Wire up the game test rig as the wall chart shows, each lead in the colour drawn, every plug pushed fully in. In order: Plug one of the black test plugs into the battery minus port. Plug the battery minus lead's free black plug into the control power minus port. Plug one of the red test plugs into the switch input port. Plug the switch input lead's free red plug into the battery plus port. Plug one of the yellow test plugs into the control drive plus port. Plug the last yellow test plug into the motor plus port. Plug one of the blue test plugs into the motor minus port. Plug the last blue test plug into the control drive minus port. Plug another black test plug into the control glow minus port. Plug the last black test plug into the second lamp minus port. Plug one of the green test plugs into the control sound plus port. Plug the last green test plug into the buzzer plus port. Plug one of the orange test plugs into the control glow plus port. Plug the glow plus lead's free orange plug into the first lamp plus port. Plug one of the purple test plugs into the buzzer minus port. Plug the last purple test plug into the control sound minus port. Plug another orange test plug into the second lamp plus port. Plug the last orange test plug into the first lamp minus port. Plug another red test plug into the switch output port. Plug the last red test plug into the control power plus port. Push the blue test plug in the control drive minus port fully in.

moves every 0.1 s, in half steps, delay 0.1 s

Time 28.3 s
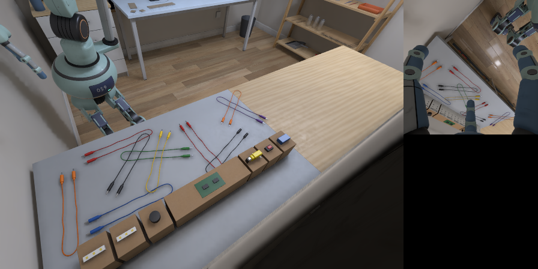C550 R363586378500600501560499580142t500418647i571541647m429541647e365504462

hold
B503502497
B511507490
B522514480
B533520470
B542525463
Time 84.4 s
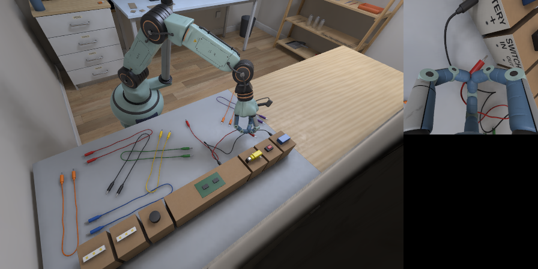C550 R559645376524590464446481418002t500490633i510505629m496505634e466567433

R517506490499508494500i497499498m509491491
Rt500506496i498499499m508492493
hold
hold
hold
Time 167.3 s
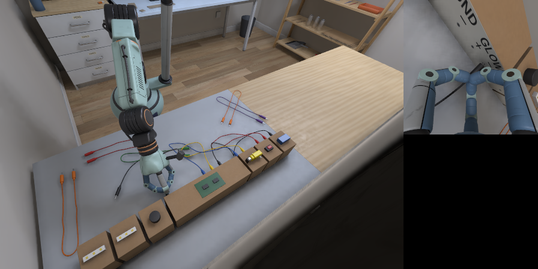C550 R480648312533580449445472421000t500491632i506503628m493506633e438562419

R505502488486500492500i487493488
R504500491t500517487
R507500487
hold
R506498490
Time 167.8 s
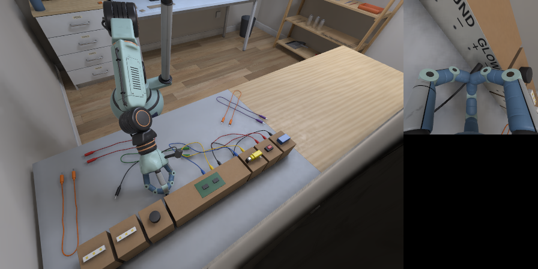C550 R480648311537572442443468424000t500491632i506503628m493506633e438561421

R503500494
hold
R503500494
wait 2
R501500497t500514489i489494490m519487481
R499500498t500505495i497499497m509493490
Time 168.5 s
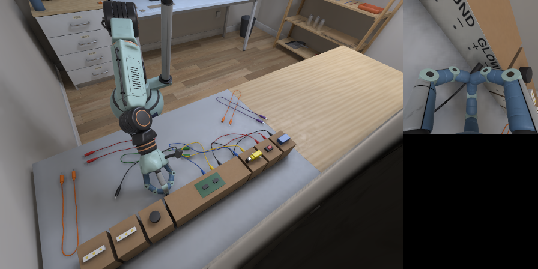C550 R480648311537572442443468424000t500491632i506503628m493506633e438561421

R498498501t500493500i507505503m495501498
R496498505t500489502i511507505m490504500
R492496511t500488502m488505500
R488492516500502500500t500493501m492504502
R474484524502506499500t500498500
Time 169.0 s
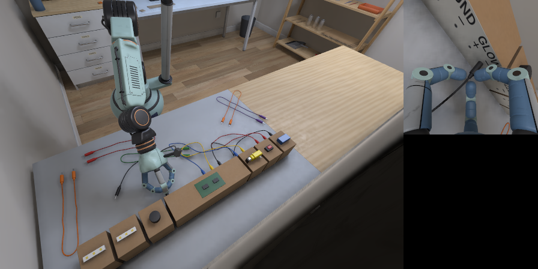C550 R479648312537572441443468424019t500481633i514508632m486509632e437560422

R455474530506512499500i501501500m500500501
R432474534518524499500
R410480532528536501500
R403490527530546504500
R403496520528552509500
